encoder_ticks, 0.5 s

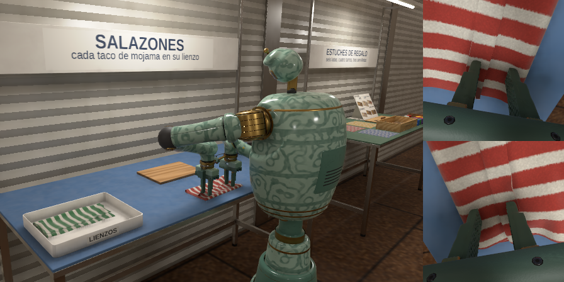R joints 29 -1 -41 98 128 158 65, 389 -29 22, 0 -1 -100, 100 4 0, 32. L joints 80 35 -107 111 94 -85 19, 379 139 21, 1 0 -100, -100 -6 -1, 32. Torso joints 403. Base. Camera -756 1182 643, 71 -67 -24, -68 -73 2
2375,2038,1577,3160,3502,3845,2791,32,2960,2452,834,3314,3115,1076,2265,32,403,0,0,2048

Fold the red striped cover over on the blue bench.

2371,2059,1552,3190,3502,3892,2790,32,2958,2456,827,3337,3130,1071,2281,32,403,0,0,2048
